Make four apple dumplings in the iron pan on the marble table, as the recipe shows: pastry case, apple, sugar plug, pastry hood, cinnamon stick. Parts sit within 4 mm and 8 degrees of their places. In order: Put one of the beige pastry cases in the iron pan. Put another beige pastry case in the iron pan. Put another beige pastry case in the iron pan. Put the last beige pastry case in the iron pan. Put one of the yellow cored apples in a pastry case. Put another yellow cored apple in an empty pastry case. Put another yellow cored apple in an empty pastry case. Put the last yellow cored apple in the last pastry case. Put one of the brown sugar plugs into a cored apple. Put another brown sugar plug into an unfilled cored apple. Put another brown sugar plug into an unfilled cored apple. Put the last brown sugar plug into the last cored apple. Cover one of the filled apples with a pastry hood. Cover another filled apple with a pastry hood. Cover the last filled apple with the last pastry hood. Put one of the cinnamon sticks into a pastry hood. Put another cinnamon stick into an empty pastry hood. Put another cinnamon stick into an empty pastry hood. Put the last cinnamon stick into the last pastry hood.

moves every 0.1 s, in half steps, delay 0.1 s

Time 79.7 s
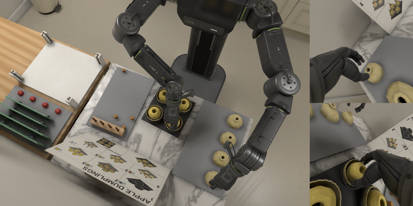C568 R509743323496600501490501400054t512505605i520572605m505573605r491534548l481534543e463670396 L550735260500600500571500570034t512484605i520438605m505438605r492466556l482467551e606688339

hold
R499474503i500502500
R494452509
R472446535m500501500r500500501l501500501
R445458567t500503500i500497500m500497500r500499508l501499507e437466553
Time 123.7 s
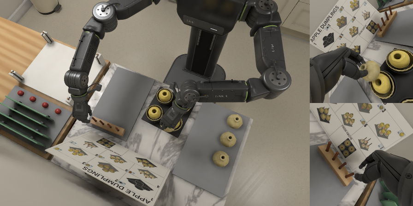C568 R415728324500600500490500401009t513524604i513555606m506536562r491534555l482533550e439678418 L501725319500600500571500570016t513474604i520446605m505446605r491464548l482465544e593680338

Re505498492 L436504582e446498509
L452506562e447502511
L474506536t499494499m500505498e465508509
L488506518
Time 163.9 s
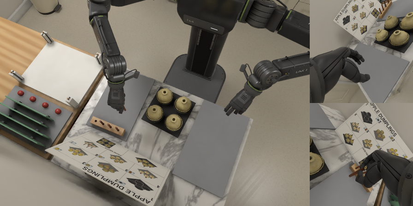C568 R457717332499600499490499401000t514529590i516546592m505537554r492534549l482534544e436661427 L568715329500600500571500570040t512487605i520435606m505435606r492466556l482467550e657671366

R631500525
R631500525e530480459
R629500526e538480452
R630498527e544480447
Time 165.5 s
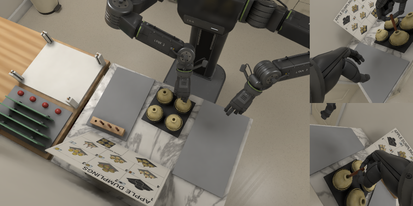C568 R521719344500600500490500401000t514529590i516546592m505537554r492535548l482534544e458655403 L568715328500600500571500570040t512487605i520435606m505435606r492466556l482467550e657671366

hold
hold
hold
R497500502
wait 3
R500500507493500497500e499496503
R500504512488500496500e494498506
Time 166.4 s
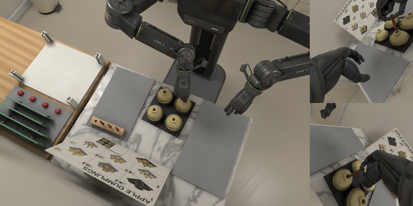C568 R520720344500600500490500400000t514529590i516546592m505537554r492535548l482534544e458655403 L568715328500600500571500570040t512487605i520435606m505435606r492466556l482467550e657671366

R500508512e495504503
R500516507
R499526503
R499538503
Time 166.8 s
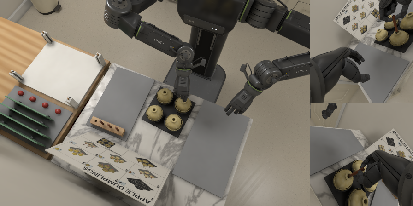C568 R521722345502600495490495401000t514529590i516546592m505537554r492535548l482534544e457656403 L568715329500600500571500570040t512487605i520435606m505435606r492466556l482467550e657671366

R499548503
R499556503
R498550501
R498536501
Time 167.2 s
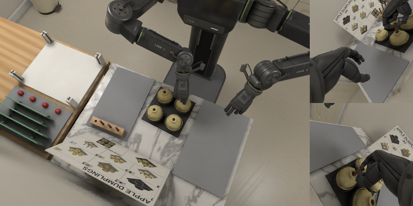C568 R521730345502600495490495401000t514529590i516546592m505537554r492535548l482534544e457661402 L568715328500600500571500570040t512487605i520435606m505435606r492466556l482467550e657671366

R498520501
hold
R499504503498500501500
Rt501503499i501497499
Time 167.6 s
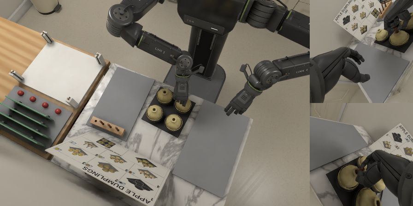C568 R520734344502600495490495401000t514529590i516546592m505537554r492535548l482534544e457664401 L568715328500600500571500570040t512487605i520435606m505435606r492466556l482467550e657671366

Rt500501500i500499500
R499496503t500499500i500501500
Rt500498500
Rt500498500i500502500
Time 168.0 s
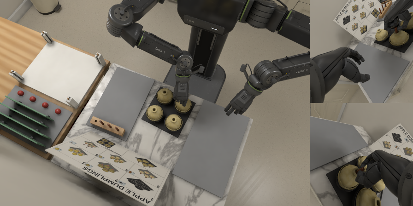C568 R521734344501600494490495401002t514528590i516547592m505537554r492535548l482534544e457665401 L568715328500600500571500570040t512487605i520435606m505435606r492466556l482467550e657671366

Rt500497500i500503500
Rt500497500i499504500
Rt500499500i499504500m500500503r500499502l500500501
Ri499503500m500500505r500499504l500500503
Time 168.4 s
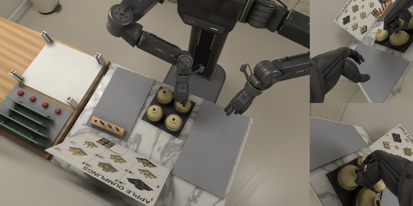C568 R521734344501600494490495401007t514525590i515551592m505537554r492535548l482534544e457664401 L568715328500600500571500570040t512487605i520435606m505435606r492466556l482467550e657671366

Rm500499506r500499503l500499503
Rm500500502
R499496503m500500502r500500502l500500501
R497476502m500500502l500500501e499480506
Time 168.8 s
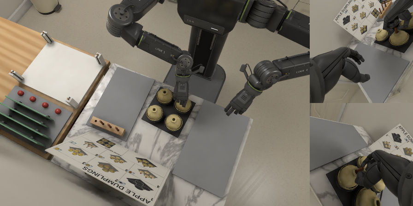C568 R521734344501600494490495401007t514525590i515553592m505536560r492534552l482533547e457664401 L568715328500600500571500570040t512487605i520435606m505435606r492466556l482467550e657671366

R490454499m500500502l500500501e496464512
R461442487502500499500m500500502r500500502l501499503
R426446474t500498500i500502499
R396462461503500501500l500500501
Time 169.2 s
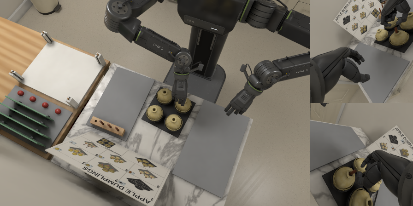C568 R517727343501600495490495401007t514525590i515553592m505536562r492534554l482533549e456660403 L568715328500600500571500570040t512487605i520435606m505435606r492466556l482467550e657671366

R380480454
R376492452503500501500e460504541
R374496453e465506537
R374498453e472508530
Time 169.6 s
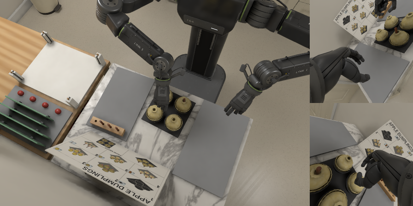C568 R497724335501600497490497401010t514523590i515555591m505536563r492534555l482533550e448659411 L568715328500600500571500570040t512487605i520435606m505435606r492466556l482467550e657671366

R374498453501500502500
R374498453
R374498453501500502500
R376498452
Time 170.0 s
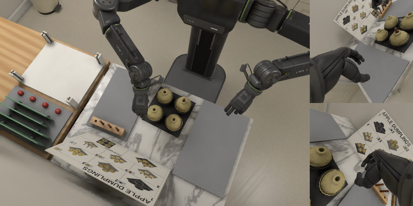C568 R476723326501600498491498400010t514523590i515555591m505536563r492534555l482533550e444660416 L568715329500600500571500570040t512487605i520435606m505435606r492466556l482467550e657671366

R376500452501502502500
R377506454
R385514456501500502500
R409530466
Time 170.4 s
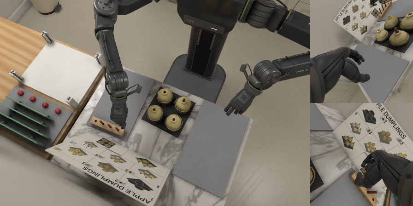C568 R454724318501600500490500400010t514523590i515555591m505536563r492534555l482533550e443665415 L568715329500600500571500570040t512487605i520435606m505435606r492466556l482467550e657671366

R441540479501500502500e519534474
R472536490e514524481
R491522497
R498510501
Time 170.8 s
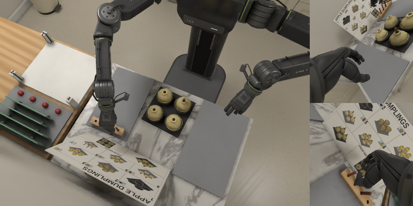C568 R444730314500600501490501400010t514523590i515555591m505536563r492534555l482533550e445672411 L568715328500600500571500570040t512487605i520435606m505435606r492466556l482467550e657671366

hold
hold
R501500502
hold
hold
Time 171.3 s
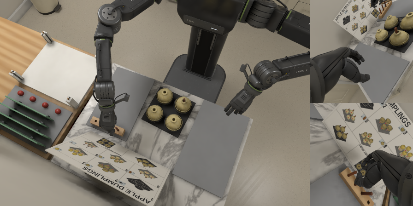C568 R444731314500600500490500400010t514523590i515555591m505536563r492534555l482533550e445673411 L568715329500600500571500570040t512487605i520435606m505435606r492466556l482467550e657671366

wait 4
R502498503
hold
hold
hold
R499516503
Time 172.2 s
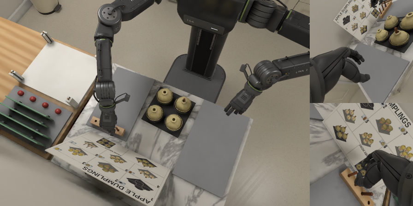C568 R444731314500600500490500400010t514523590i515555591m505536563r492534555l482533550e446673410 L568715329500600500571500570040t512487605i520435606m505435606r492466556l482467550e657671366

R499532503
R501540504
R501534504
R501524504
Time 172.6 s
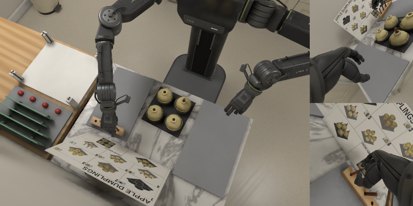C568 R444736314500600500490500400010t514523590i515555591m505536563r492534555l482533550e446675410 L568715328500600500571500570040t512487605i520435606m505435606r492466556l482467550e657671366

R499514503
R499508503
R499506503t500502500i500498500
Rt500505500i500496500
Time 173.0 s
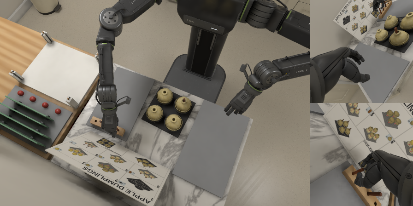C568 R444739314500600500490500400010t514523590i515555591m505536563r492534555l482533550e446677410 L568715329500600500571500570040t512487605i520435606m505435606r492466556l482467550e657671366

R499502503
Ri500496500
Ri500496500
Rt500501500i500495500
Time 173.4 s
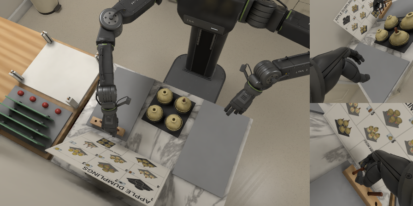C568 R444739314500600500490500400003t514528590i515551591m505536562r492534555l482533550e446677410 L568715329500600500571500570040t512487605i520435606m505435606r492466556l482467550e657671366

Rt500501500i500495500
Rt500503500i500495500
R502494503t500500499i500499499
R502478503t501503498i501497498m500500498r500500499l501500499
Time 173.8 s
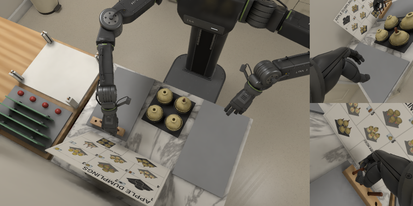C568 R444739314500600500490500400000t514529591i515547592m505536562r492534555l482533550e446677410 L568715329500600500571500570040t512487605i520435606m505435606r492466556l482467550e657671366

R502454503m500500497r500500497l501500498
R505426504t501505498i501496498
R518408505497500499500m500500497l500500498e495450508
R549406509m500500497r499500498l500500498e499436510
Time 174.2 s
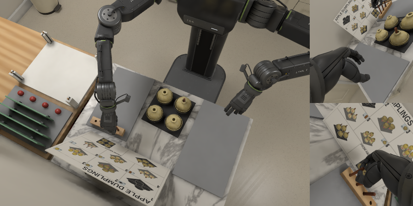C568 R444731314500600500490500400000t515529590i516547591m505536560r492534553l483533548e445674411 L568715328500600500571500570040t512487605i520435606m505435606r492466556l482467550e657671366

R584418515497500499500t500504499r499500498
R612444518m500500497r500500498l500500498
R627470520497500499500
R636488521
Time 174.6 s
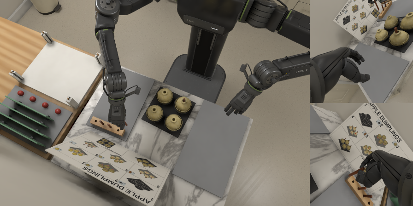C568 R459718316500600498490498401000t514530590i516547591m505536556r492534550l482533545e445663413 L568715329500600500571500570040t512487605i520435606m505435606r492466556l482467550e657671366

R638496522498500497500m500501499r500501499l500501499e527472480
R638498522498500497500e533474474
R638500522496498498500e540478467
R637500523r500501499e545482463
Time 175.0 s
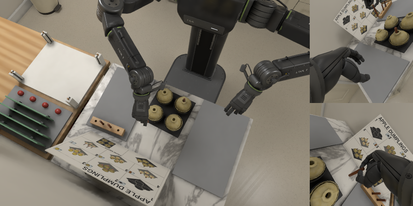C568 R482717319501600497490497401000t514530590i516547591m505537555r492535549l482534544e449658410 L568715328500600500571500570040t512487605i520435606m505435606r492466556l482467550e657671366

R631502522e549486461
R612502518499500498500e546490465
R586504515496500498500
R551508509
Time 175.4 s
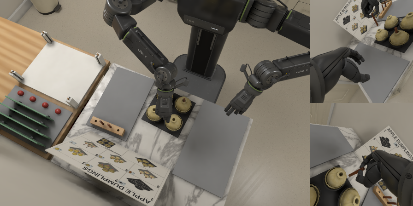C568 R504718322501600495490495401000t514530590i516547591m505537555r492535549l482534544e457655404 L568715328500600500571500570040t512487605i520435606m505435606r492466556l482467550e657671366

R523508506499500498500 L498498504
R505506504
hold
hold
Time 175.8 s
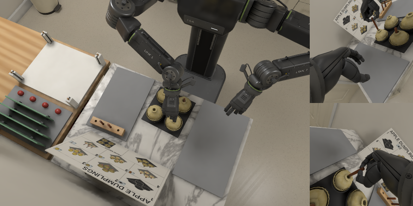C568 R509719322501600494490495401000t514530590i516547591m505537555r492535549l482534544e460655401 L568715329500600500571500570040t512487605i520435606m505435606r492466556l482467550e657671366

R499500503
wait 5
R498498504
hold
hold
hold
R497502502499500503500t502504498
R497506502501500504500
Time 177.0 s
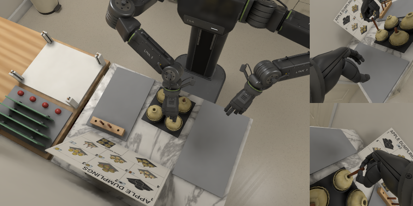C568 R508720322502600495490495401000t514530590i516547591m505537555r492535549l482534544e460655402 L568715329500600500571500570040t512487605i520435606m505435606r492466556l482467550e657671366

R497510502501500504500
R499516503
R499526503
R499538503
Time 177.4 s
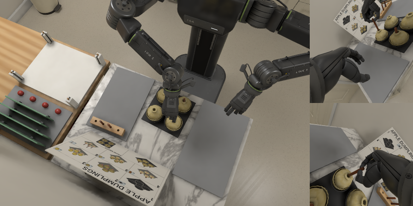C568 R508721322499600495490495401000t515530590i516547591m505537555r492535549l482534544e460656401 L568715329500600500571500570040t512487605i520435606m505435606r492466556l482467550e657671366

R499550503
R499556503
R501548504e505526490
R499534506
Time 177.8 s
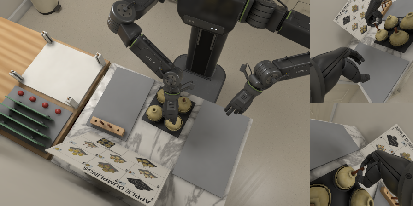C568 R508729322499600495490495401000t515530590i516547591m505537555r492535549l482534544e460661399 L568715329500600500571500570040t512487605i520435606m505435606r492466556l482467550e657671366

R498518504
R499510503
hold
Rt500503499
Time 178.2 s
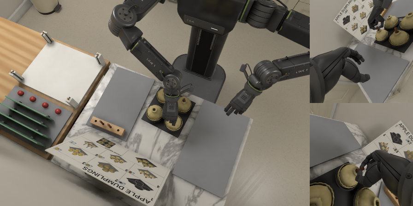C568 R508734323499600495490495401000t515530590i516547591m505537555r492535549l482534544e461663399 L568715329500600500571500570040t512487605i520435606m505435606r492466556l482467550e657671366

Rt500501500i500499500
R499498503t500499500i500501500
Rt500499500
Rt500498500i500502500
Rt500497500i500503500
Rt500497500
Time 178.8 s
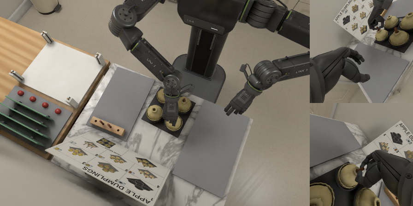C568 R508734323499600495490495401002t515528590i516548592m505537555r492535549l482534544e461663398 L568715329500600500571500570040t512487605i520435606m505435606r492466556l482467550e657671366

Rt500498500i499504500m500500503r500500502l500500501
Rm500500505r500499504l501498502
Rm500500505l501498503
R498494504m500500504r499500503
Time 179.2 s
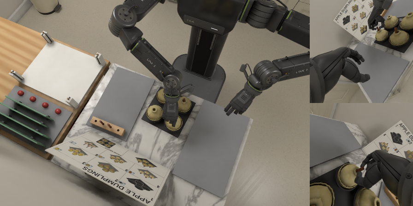C568 R508734323499600495490495401007t515525590i515553592m505537557r492535550l482534545e461663398 L568715329500600500571500570040t512487605i520435606m505435606r492466556l482467550e657671366

R497472502m500500503r500500502
R487450502r500500502l500500502
R454440499501500502500
R417446497503500501500t499498501i499502500r500500501e463468538
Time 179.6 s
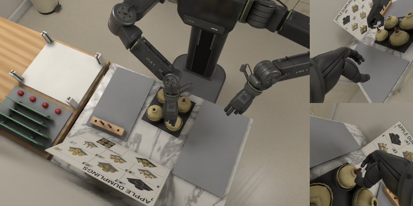C568 R508731322499600495490495401007t515525590i515553592m505537562r492534554l483532548e460661399 L568715329500600500571500570040t512487605i520435606m505435606r492466556l482467550e657671366

R385462496r500499501l500500501
R370478494502500499500i500501500
R362490494502500499500
R361496492502500499500l500501501
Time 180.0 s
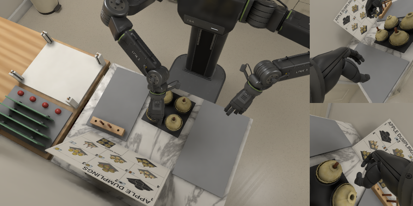C568 R491723321499600496490496401010t514524591i514555592m505537562r492534555l482532549e452658407 L568715329500600500571500570040t512487605i520435606m505435606r492466556l482467550e657671366

R361498492503500501500e464518533
R361500492503500501500e471520529
R360500494e475524524
R361500492502500499500
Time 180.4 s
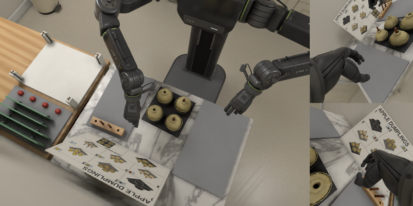C568 R467723320500600498491498400010t514523591i515555592m505537562r492534555l482533550e445661413 L568715329500600500571500570040t512487605i520435606m505435606r492466556l482467550e657671366

R362504494
R371514496503500501500
R398530497
R432540499
